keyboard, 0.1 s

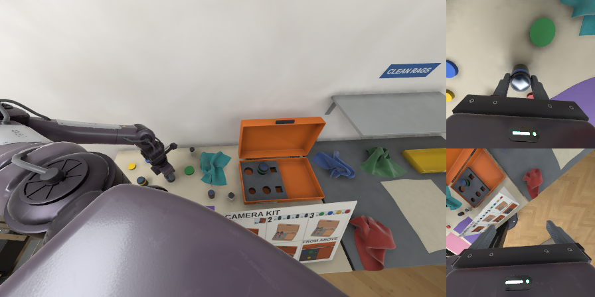R 463 193 25, 0 100 0, 85 0 -52, 110. L -271 680 326, 0 100 0, 75 0 -66, 44. Base. Head 32 54. Camera 731, 0 81 58, 100 0 0

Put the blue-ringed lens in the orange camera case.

L> x14
